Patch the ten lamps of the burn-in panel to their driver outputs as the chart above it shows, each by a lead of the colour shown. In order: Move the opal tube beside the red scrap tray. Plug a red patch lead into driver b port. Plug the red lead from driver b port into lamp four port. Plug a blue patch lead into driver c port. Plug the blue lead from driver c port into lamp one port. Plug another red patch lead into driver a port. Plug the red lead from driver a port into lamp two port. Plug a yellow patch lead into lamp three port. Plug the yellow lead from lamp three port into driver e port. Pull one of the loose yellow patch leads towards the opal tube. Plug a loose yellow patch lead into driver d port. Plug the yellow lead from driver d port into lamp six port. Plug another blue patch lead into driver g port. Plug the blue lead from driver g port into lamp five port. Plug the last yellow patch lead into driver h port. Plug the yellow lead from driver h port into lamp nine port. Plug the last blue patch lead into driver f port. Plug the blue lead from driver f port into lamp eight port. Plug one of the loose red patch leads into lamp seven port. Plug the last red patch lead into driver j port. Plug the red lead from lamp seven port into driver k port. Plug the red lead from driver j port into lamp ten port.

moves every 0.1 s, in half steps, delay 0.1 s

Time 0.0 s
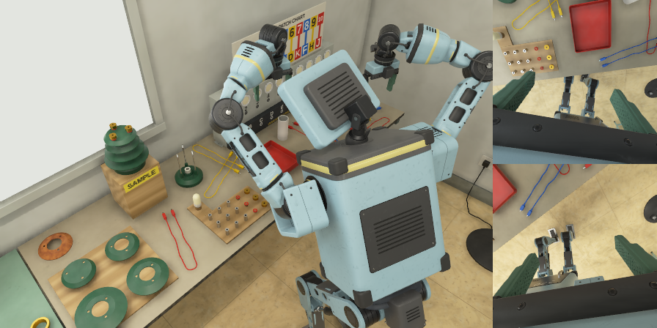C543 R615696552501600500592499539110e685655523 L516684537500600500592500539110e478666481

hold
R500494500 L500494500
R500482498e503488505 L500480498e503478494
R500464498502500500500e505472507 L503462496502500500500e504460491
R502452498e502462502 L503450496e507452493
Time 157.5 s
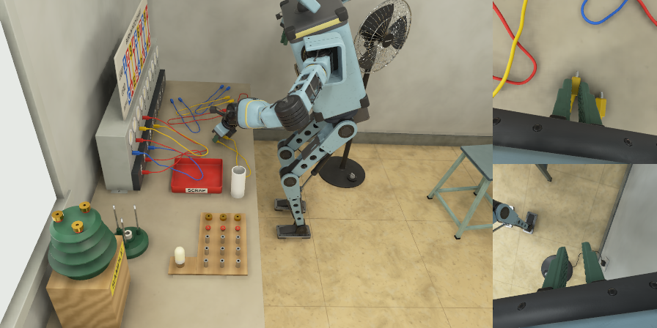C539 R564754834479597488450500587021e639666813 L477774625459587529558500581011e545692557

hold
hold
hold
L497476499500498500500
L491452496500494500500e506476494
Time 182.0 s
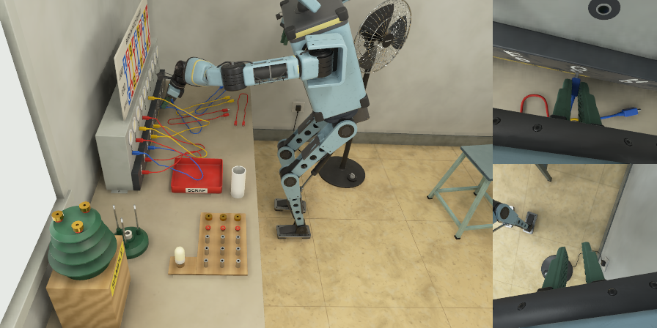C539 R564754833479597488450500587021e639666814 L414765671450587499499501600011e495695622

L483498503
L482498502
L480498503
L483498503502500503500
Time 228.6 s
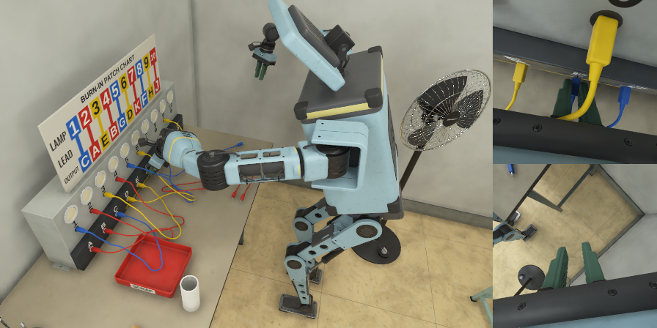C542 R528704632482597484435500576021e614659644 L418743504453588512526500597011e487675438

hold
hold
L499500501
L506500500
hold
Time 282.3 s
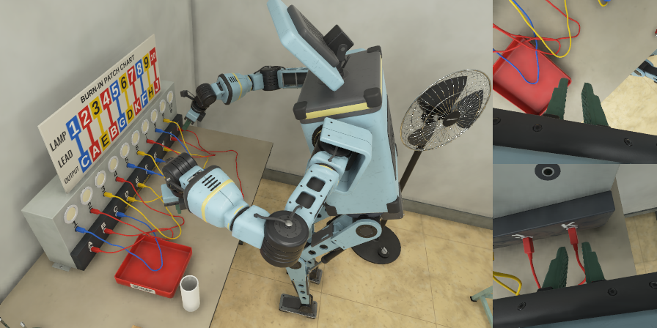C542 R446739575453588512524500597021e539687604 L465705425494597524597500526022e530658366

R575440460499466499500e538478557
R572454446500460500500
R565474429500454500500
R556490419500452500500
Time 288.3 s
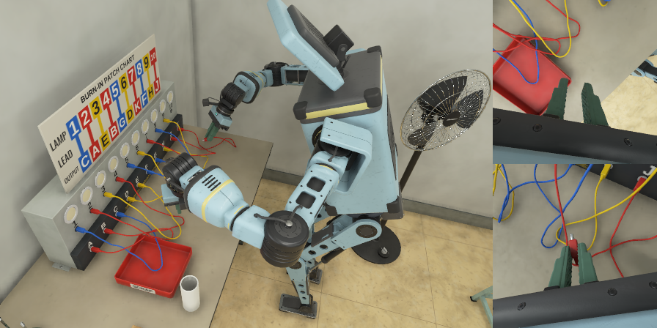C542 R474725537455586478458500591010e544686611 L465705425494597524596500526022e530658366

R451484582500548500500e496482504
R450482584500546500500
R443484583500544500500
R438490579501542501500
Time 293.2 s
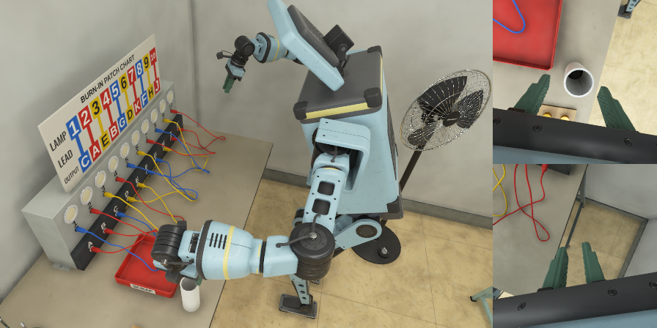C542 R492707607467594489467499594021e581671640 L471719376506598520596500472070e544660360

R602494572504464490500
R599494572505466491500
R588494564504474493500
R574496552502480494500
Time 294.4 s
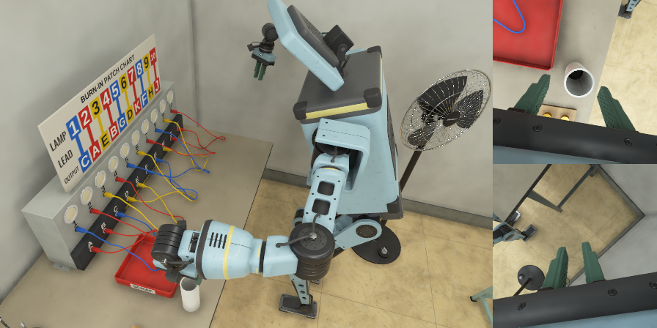C542 R527705632482597484434500575021e613662644 L471719376506598520596500472070e544660360

L515550510
L513556509
L507554507
L503546503
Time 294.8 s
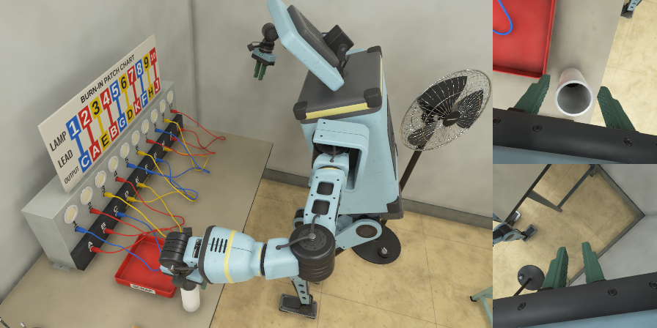C542 R527705632482597484434500575021e613662644 L474730379506598520596500472070e545661360

L500534500
L500522500
L500510500
hold
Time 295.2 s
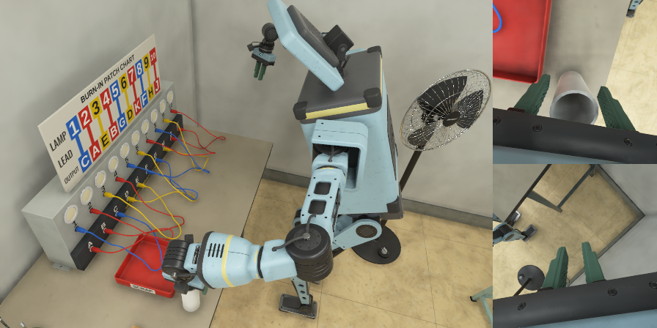C542 R527705632482597484434500575021e613662644 L474737379506598520596500472070e544661360

hold
L499500499500498500497
L499502499
L500502500501500499497
hold
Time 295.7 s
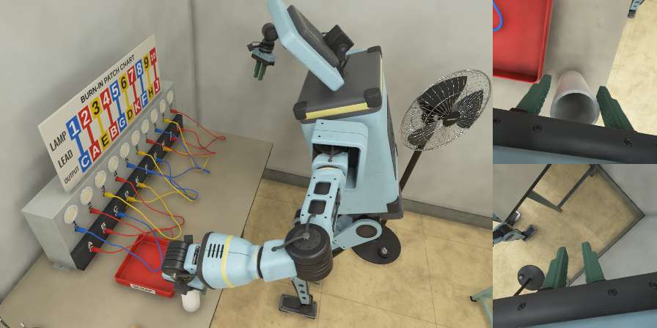C542 R527705632482597484434500575021e613662644 L474737378506598520596500472067e543661360

L500500500500500500497
hold
L500500500500500500497
hold
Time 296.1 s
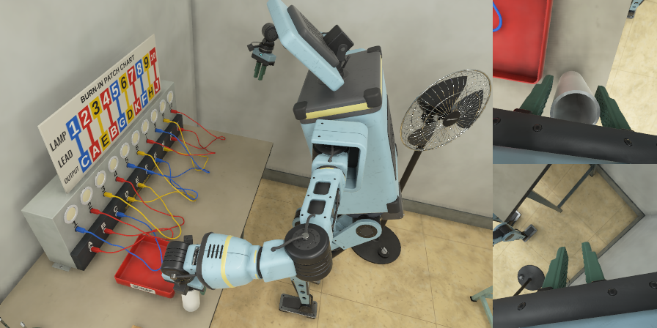C542 R527705632482597484434500575021e613662644 L474737379506598520596500472062e543661360

L500500500500500500497
hold
L500500500500500500497
hold
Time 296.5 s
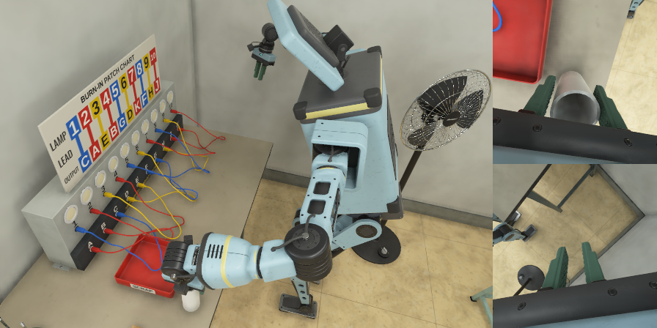C542 R527705632482597484434500575021e613662644 L474737379506598520596500472056e543661360

L500500500500500500497
hold
L500500500500500500497
hold
L500500500500500503500
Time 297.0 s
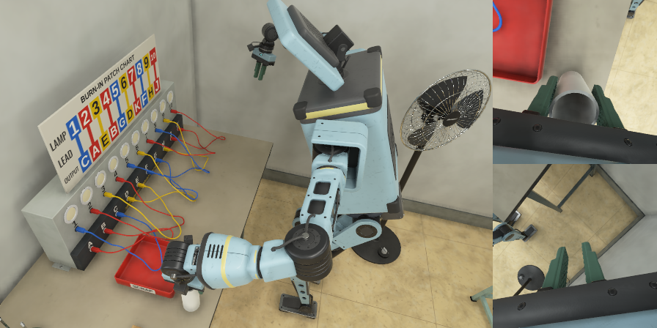C542 R527705632482597484434500575021e613662644 L474737379506598520596500472050e543661360

hold
R501500501
hold
hold
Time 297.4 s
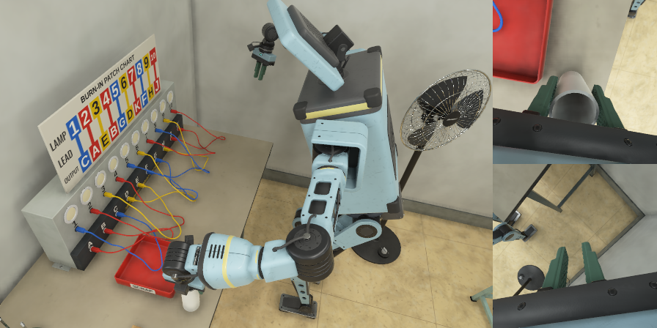C542 R527705632482597484434500575021e613662644 L474737379505598520596501472050e544661360

hold
L500476500
L499450501
L499426504
L496408507
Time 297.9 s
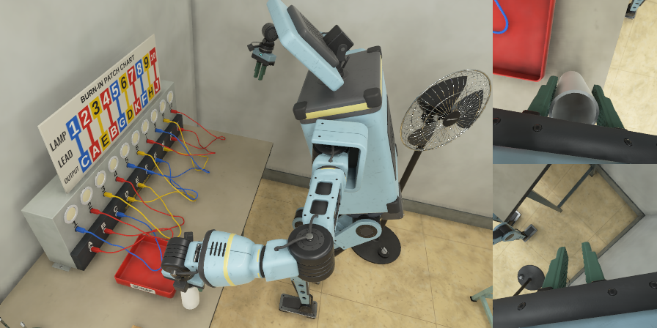C542 R527705632482597484434500575021e613662644 L474733379505598520596501472050e545661360

L487406523
L474418544
L463444566499502499500
L454470579
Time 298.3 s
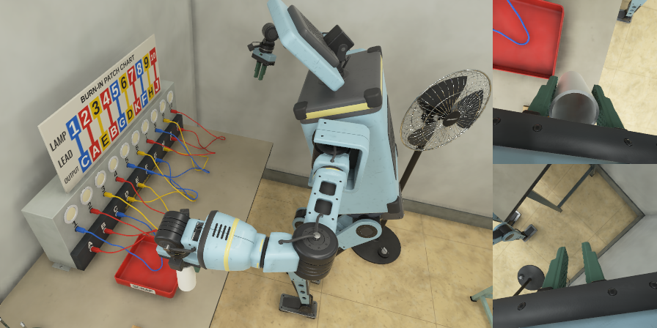C542 R527705632482597484434500575021e613662644 L471712384505598520596501472050e543659360

L449488588e431496530
L450496590e431492533
L450500590e432490538
L449502588
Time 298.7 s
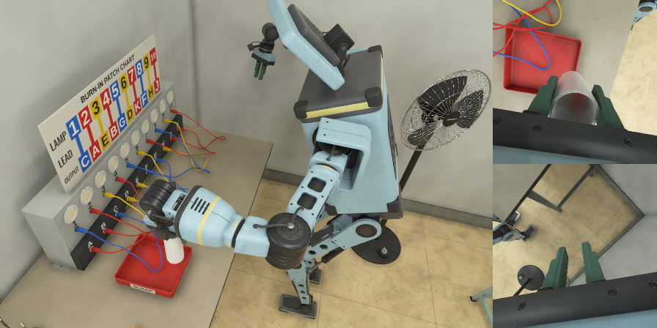C542 R527704632482597484434500575021e613662644 L460708402506598520596500472050e529659367

R500498500 L450498590
L450500590
L449502591
L450504590
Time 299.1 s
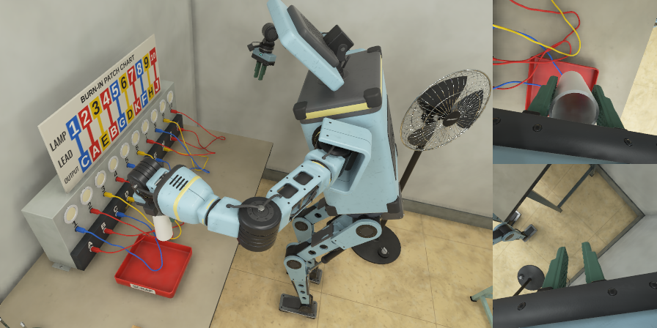C542 R527705632482597484434500575021e613662644 L448708422506598520596500472050e514657377

L450508587
L451516585500500500500e446498573
L458542575
L467566559
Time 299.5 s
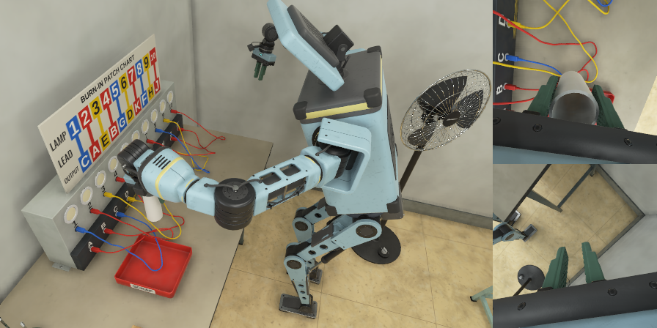C542 R527705632482597484434500575021e613662644 L437710441506598520596500472050e500658393

L481588534
L492594515
L499582501
L500560500e500520506
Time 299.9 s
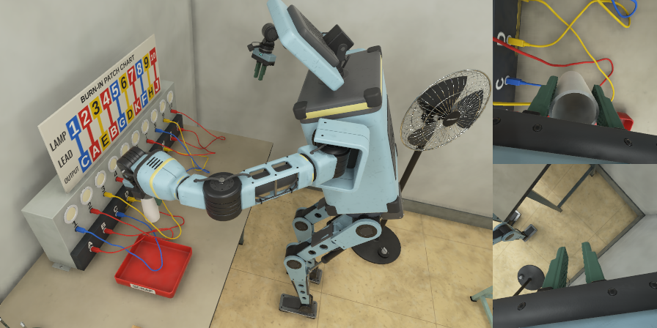C542 R527705632482597484434500575021e613662644 L432728450507598520596499472050e495665402

L500536500
L501518499
hold
hold
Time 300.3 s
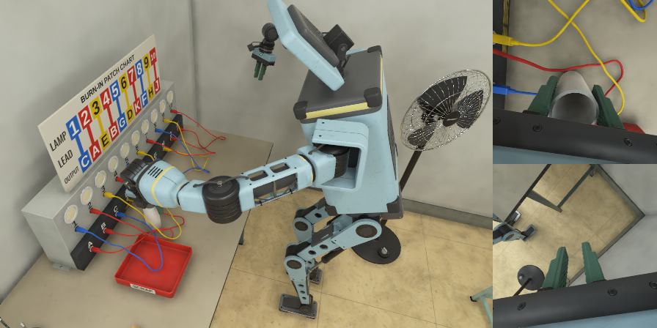C542 R527705632482597484434500575021e613662644 L432737450506598520596500472050e495668403

hold
L500504497499498499521
hold
L499504499
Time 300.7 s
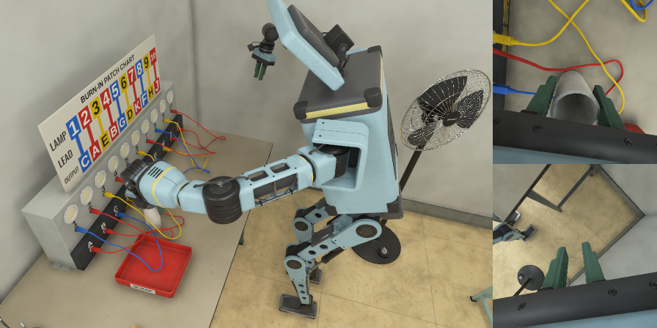C542 R527705632482597484434500575021e613662644 L432737450506598520596500472052e495668403

L499496499
L500474500
L500450500
L500434500
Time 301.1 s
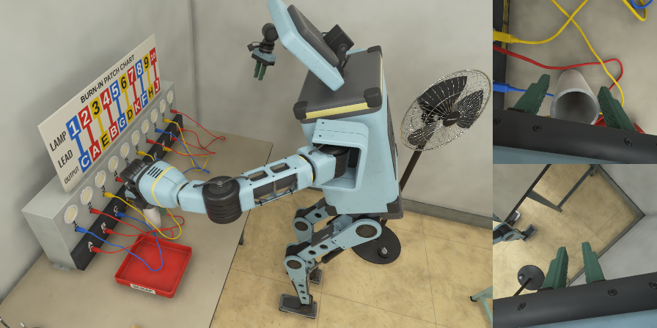C542 R527705632482597484434500575021e613662644 L432735450506598520596499473071e495668403

L500432500
L499456501
L499486501
L500500500
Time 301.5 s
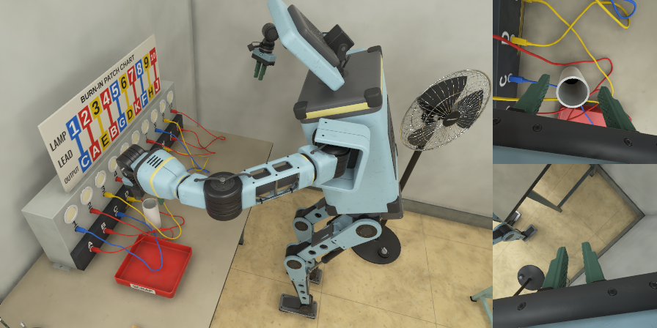C542 R527705632482597484434500575021e613662644 L432723450506598520596500473071e495663402

hold
L500496500
L501480499500496500500
L505460494501490501500e507476483
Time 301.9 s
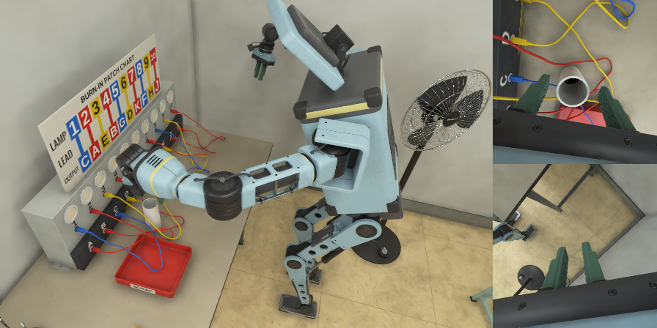C542 R527705632482597484434500575021e613662644 L432722450506598520596499473071e495663402

L517442478501480501500
L530434460500472500500
L541440445503468500500
L546454439503468500500
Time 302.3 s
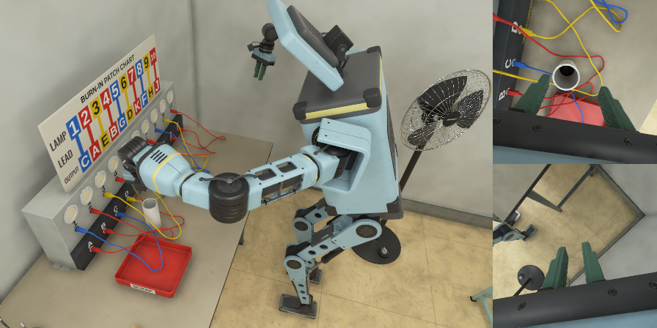C542 R527705632482597484434500575021e613662644 L436711445503598521599500486071e500657394

L548460436503468500500
L550462437503468500500
L546466442501472499500
L538472451501480499500
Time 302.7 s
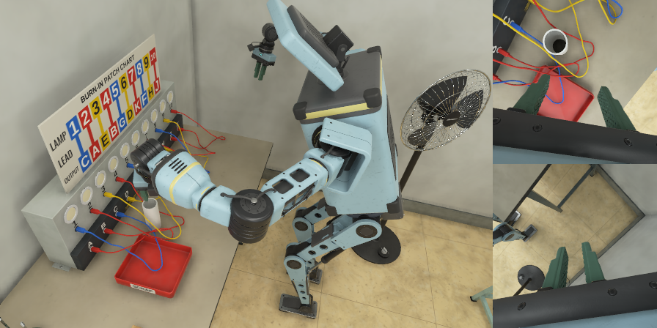C542 R527705632482597484434500575021e613662644 L445702433497597523600501508071e513656378

L526478464501486499500
L518486476501492499500
L508494488
L503498497
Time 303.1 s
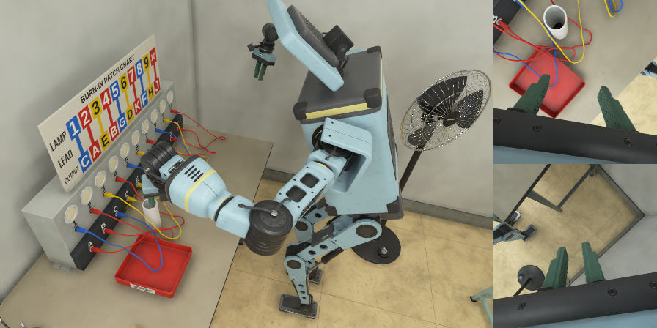C542 R527705632482597484434500575021e613662644 L453696423494597524597500523071e521656372

hold
L500500500
hold
hold
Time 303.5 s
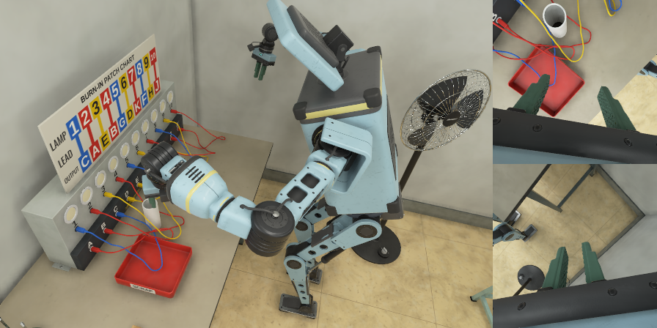C542 R527705632482597484434500575021e613662644 L454696423494597524597500523071e522656371

hold
hold
hold
hold
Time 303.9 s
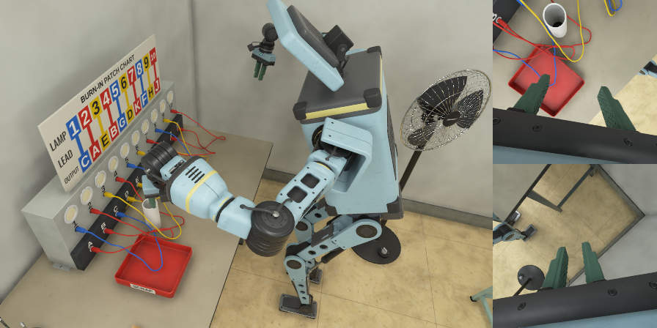C542 R527705632482597484434500575021e613662644 L454696423494597524597500523071e522656371

done
